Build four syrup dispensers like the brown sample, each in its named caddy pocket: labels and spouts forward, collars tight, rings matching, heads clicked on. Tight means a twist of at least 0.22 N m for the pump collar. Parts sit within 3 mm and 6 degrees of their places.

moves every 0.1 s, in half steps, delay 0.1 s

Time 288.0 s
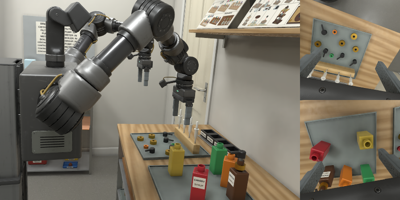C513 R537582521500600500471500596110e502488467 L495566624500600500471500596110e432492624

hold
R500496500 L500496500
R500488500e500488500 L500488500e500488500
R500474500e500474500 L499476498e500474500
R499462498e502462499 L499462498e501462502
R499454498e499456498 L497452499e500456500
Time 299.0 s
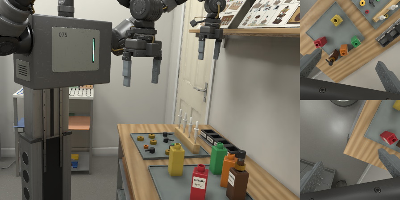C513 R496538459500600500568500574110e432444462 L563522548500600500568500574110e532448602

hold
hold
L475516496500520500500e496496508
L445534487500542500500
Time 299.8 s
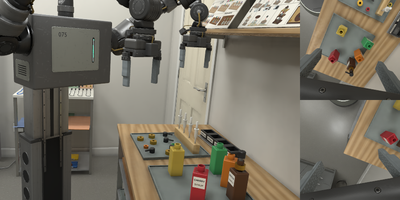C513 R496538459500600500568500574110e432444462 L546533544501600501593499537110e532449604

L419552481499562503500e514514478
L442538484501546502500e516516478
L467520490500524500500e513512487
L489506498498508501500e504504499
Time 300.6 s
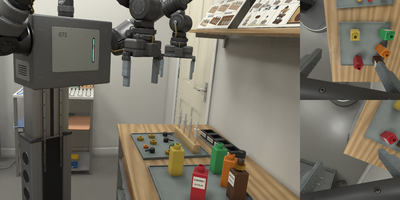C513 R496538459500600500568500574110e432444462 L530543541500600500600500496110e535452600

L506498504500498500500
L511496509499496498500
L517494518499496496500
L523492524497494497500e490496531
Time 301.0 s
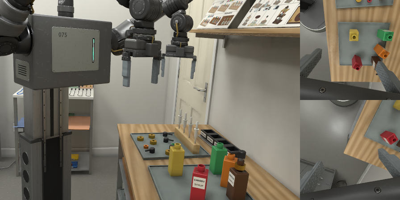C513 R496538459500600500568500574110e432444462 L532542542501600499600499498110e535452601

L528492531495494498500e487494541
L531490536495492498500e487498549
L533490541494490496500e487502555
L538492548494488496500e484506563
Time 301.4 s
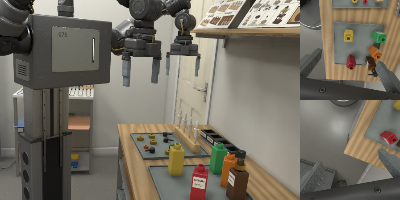C513 R496538459500600500568500574110e432444462 L538541548503600496600497503110e533452610

L537494553492490496500e483510567
L535496558490490497500e481516572
L534500560491488499500e480520577
L530508562489488499500e480530577
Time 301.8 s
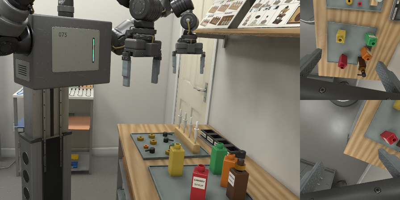C513 R496538459500600500568500574110e432444462 L546540560505599490599496511110e530454624

L525514561487490500500e481538579
L520522559488492502500e481546579
L514530554487494505500e483556574
L510540547485496505500e486566570
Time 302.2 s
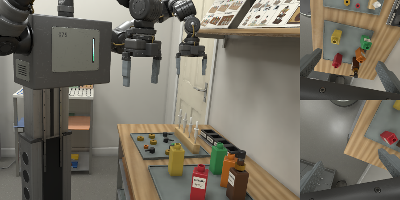C513 R496538459500600500568500574110e432444462 L551543572505598481598499518110e526462641

L502548537483498506500e491574565
L496554525484502508500e496580556
L489560510484506508500
L484564497484510508500e507592532
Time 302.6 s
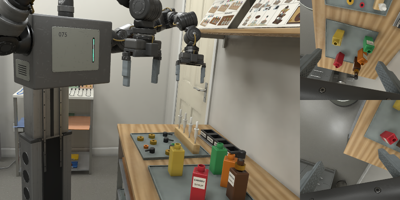C513 R496538459500600500568500574110e432444462 L551553579500595469598506518110e523477655

L476566481482516510500e513596521
L474564467482520510500e520596510
L469564454484524508500e528590495
L463560441485528505500e535586479
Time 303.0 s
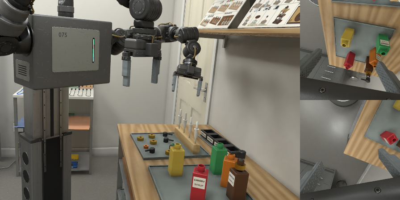C513 R496538459500600500568500574110e432444462 L546567575489590458599514504110e526497659

L459554431486532503500e540586467
Re499500498 L457548426486534503500e544574455
L456542422487538500500e546560444
L452536417488544496500e554546429
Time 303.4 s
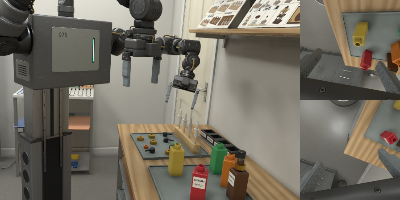C513 R496538459500600500568500574110e432444462 L539578561477585453597516481110e533514653

L450530422493544492500e552534423
L456524433495542491500e547518422
L460520440496544489500e545510417
L467516446499544485500e544492413
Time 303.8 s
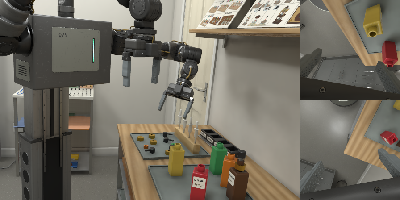C513 R496538459500600500568500574110e432444462 L529584545466584458586510450110e544522638

L472512455500544483500e538484415
L479508463504542480500e536470414
L486506473505540479500e528464421
L495506480507538478500e521452425
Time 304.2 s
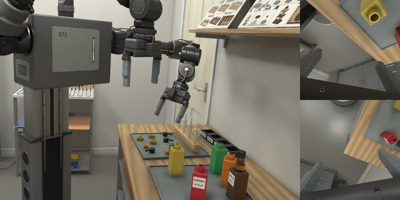C513 R496538459500600500568500574110e432444462 L524587536466589470567500426110e552519620

L502504489507536477500e517448433
L511500494509532476500e513446439
L516496499509530478500e505446441
L522494501509528478500e503442448
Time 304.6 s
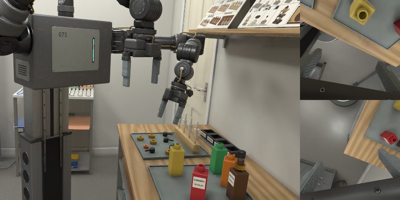C513 R496538459500600500568500574110e432444462 L525587534475595482546496411110e556509606

L525494504509524478500e500444456
L527490505510520480500e496446457
L530490509511518482500e493452462
L529488509509516482500e491454469
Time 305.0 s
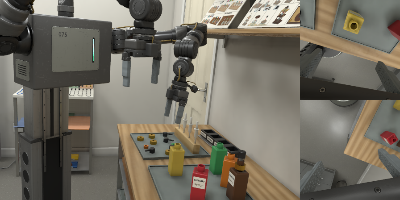C513 R496538459500600500568500574110e432444462 L530586535487599492529496404110e556497596

L524490509507514485500e492460475
L522490509506510487500e491466480
L519490506507508489500e494472483
L515492506506506492500e495480487
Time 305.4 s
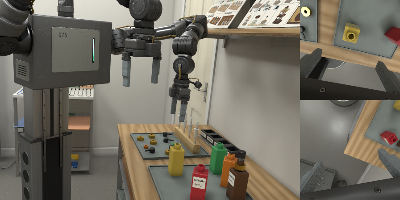C513 R496538459500600500568500574110e432444462 L536584537497600498520499402110e554489591

L508494504e496486493
hold
L500500500
L500500500499500498500
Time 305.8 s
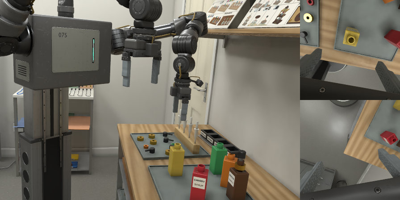C513 R496538459500600500568500574110e432444462 L537583537499600500518500402110e553485589

hold
L500500500500500500468
L502520499
L504550499
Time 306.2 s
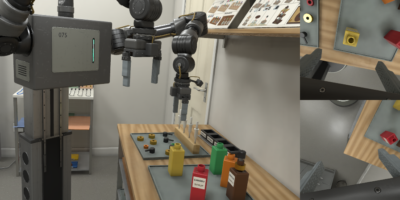C513 R496538459500600500568500574110e432444462 L537583537500600500518500402110e553486589

L504582499e516566484
L506606498e515590482
L506602498499502498500e511584483
L506584498
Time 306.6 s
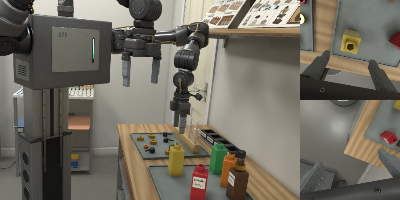C513 R496538459500600500568500574110e432444462 L538601537500600500518501402078e556498586

L503550497
hold
hold
L498498501
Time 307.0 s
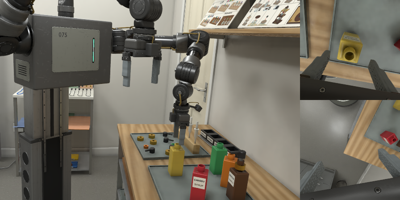C513 R496538459500600500568500574110e432444462 L539610537500600500518500402078e557507584

hold
L500518500
L500546500500498500500
L501562502
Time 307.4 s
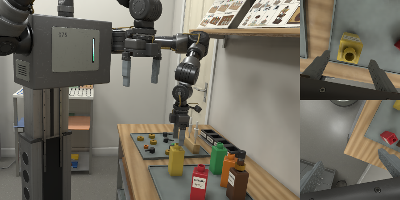C513 R496538459500600500568500574110e432444462 L539613537500600500518500402078e557508584

L501564502
L500554500
L498544501e497540499
L500528500e498534507
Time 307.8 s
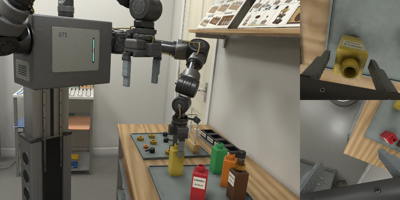C513 R496538459500600500568500574110e432444462 L539625537500600500518500402078e557517582

hold
L499502498
L499500498500500500460
L497500499500500500460
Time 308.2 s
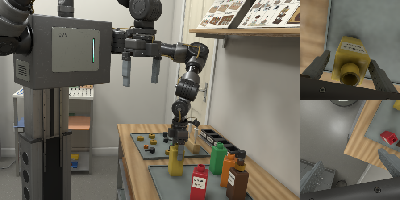C513 R496538459500600500568500574110e432444462 L539628537500600500518500402078e556521582

L500498500500500500460
L500498500500500500460
L500500500500500500460
L498500501500500500490
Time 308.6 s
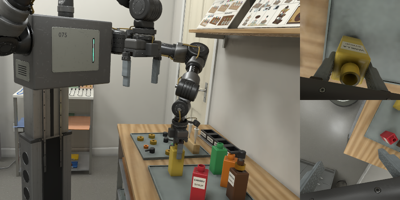C513 R496538459500600500568500574110e432444462 L539628537500600500518500402053e556521582

L500500500500500500490
L500500500500500500490
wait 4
L513476513500488500500
L531456529500474500500
L562458557498450501500
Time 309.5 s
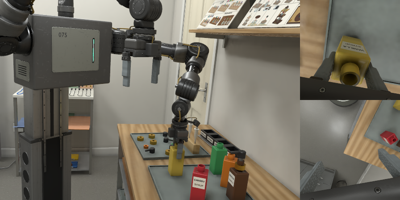C513 R496538459500600500568500574110e432444462 L539626538500600500521500402053e557520584

L585478581500430500500
L598488595500420500500e493484602
L600488593500420500500
L601486590500420500500
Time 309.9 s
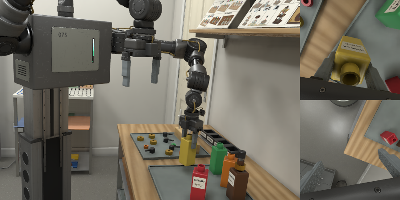C513 R496538459500600500568500574110e432444462 L555620553500600500561500421053e556516603

L599486591502418499500
L599488591502418499500
L599488591499420498500
L596488594499420498500e490498533
